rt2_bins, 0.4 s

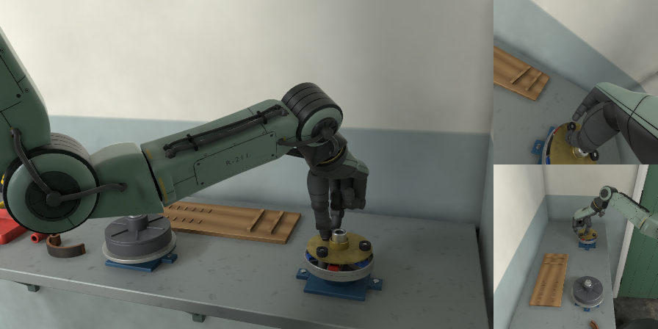R 462 -411 87, 1 0 -100, 94 -34 1, 12, tips 20 34 149, 21 78 151, 8 51 81, -14 50 72. Base. Camera -351 -447 493, 92 20 -34, 20 -98 -5

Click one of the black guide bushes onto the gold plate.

0 129 129 144 128 130 149 231 128 128 128 128 127 128 127 130 133 128 127 131 128 128 128
